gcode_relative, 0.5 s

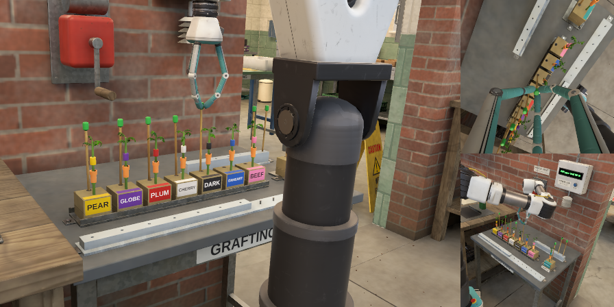R 511 -70 227, 0 0 -100, -99 -12 0, 7, tips 0 -11 199, 7 4 198, -9 5 198. Camera -446 414 401, 83 -49 -27, -50 -86 5

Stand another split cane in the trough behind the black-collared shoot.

G91 G1 X-3.8 Y-5.2 Z-16.1 A0.0 B0.0 C0.0 S0.0
M100 (thumb) 0.0 -2.0 0.2
M100 (index) 4.0 2.0 1.3
M100 (middle) -4.7 2.6 2.0
